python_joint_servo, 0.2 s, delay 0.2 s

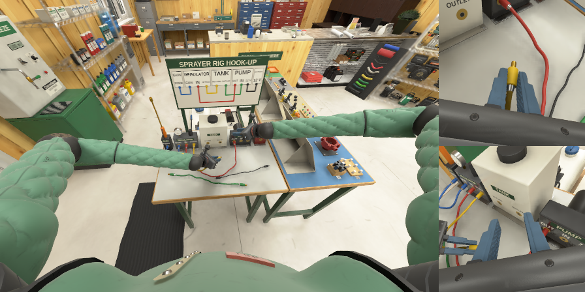R joints 85 51 -115 110 16 -14 -114, 789 -122 230, 54 64 -54, 76 -65 0, 34. L joints 67 38 -111 108 -2 -30 -101, 703 -5 81, 54 -59 -60, -74 -67 0, 14. Torso joints 928. Base. Head -1 48. Camera 145 -3 834, 66 -1 -75, -2 -100 0
right.servo_j([1.477, 0.881, -2.011, 1.926, 0.278, -0.249, -1.984])
right.gripper.move(0.034)
left.servo_j([1.178, 0.668, -1.942, 1.889, -0.036, -0.524, -1.770])
left.gripper.move(0.014)
torso.move(0.928)
base.move(0.000, 0.000, 0.000)
head.move(-0.023, 0.837)

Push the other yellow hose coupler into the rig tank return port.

right.servo_j([1.477, 0.881, -2.011, 1.925, 0.279, -0.249, -1.984])
left.servo_j([1.056, 0.667, -1.809, 1.894, -0.118, -0.804, -1.628])
left.gripper.move(0.000)
